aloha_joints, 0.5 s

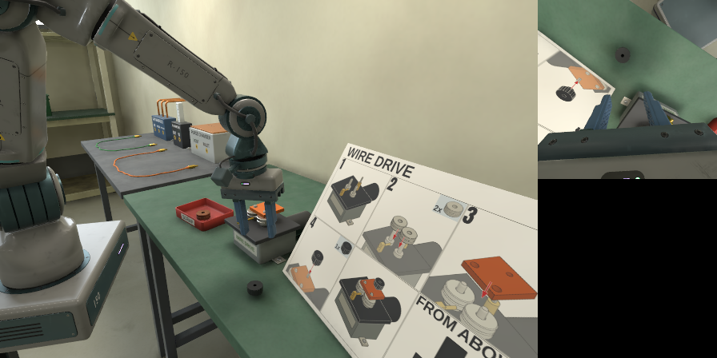R joints 59 26 56 116 -27 47 -47, 498 -93 963, 10 2 -100, -84 53 -7, 48. Torso joints 487. Camera 419 -656 1256, 17 93 -32, 98 -19 -2
[1.035, 0.448, 0.986, 2.020, -0.466, 0.820, -0.814, 0.44, 0.487]

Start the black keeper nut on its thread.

[1.051, 0.596, 0.919, 2.031, -0.645, 0.825, -1.081, 0.44, 0.487]
